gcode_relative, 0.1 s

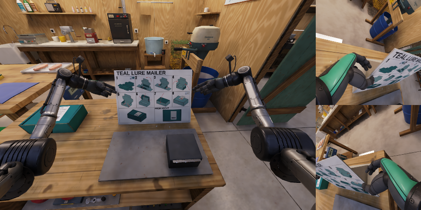R 651 -239 166, -23 90 -36, 86 2 -50, 34, tips 15 23 124, 23 71 125, 6 71 125, -10 40 66, -21 39 59. L 648 213 163, -21 -91 -36, -86 0 51, 27, tips 16 -28 123, 23 -69 125, 7 -69 124, -10 -40 65, -21 -39 58. Base. Head -2 32. Camera 143 -3 475, 78 -3 -63, -3 -100 0

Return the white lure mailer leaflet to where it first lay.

T1 G91 G1 X0.3 Y12.1 Z-0.4 A0.0 B0.0 C0.0 S23.3
T1 M100 (index) 0.0 -1.7 0.0
T1 M100 (middle) 0.0 -1.7 0.0
T2 G91 G1 X0.0 Y-5.4 Z-0.1 A0.0 B0.0 C0.0 S20.9
T2 M100 (thumb) 0.0 -5.4 -0.7
T2 M100 (index) 0.1 1.6 -0.4
T2 M100 (middle) 0.0 1.6 -0.3
T2 M100 (ring) 0.4 0.0 -1.7
T2 M100 (little) 0.2 -0.2 -1.4
